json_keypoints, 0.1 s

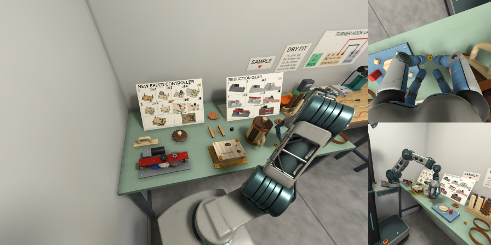R 251 -564 90, 0 1 -100, 95 30 0, 31, tips 0 -25 158, 25 0 157, 0 25 158, -26 0 158. Base. Camera 16 133 699, 65 -26 -71, -37 -93 0
{"arm": {"points": [251.9, -565.9, 210.3, 226.8, -572.2, 90.3, 275.8, -556.6, 90.3], "thumb": [0.0, -25.2, 157.7], "index": [25.0, 0.0, 157.0], "middle": [0.0, 25.3, 157.7], "ring": [-25.5, 0.0, 157.8]}, "base": [0.0, 0.0, 0.000]}

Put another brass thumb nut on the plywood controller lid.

{"arm": {"points": [259.9, -568.1, 198.1, 235.2, -575.5, 78.2, 284.2, -560.4, 78.1], "thumb": [0.0, -25.1, 157.7], "index": [25.3, 0.0, 157.1], "middle": [0.0, 26.1, 157.8], "ring": [-25.4, 0.0, 157.9]}, "base": [0.2, 0.0, 0.000]}
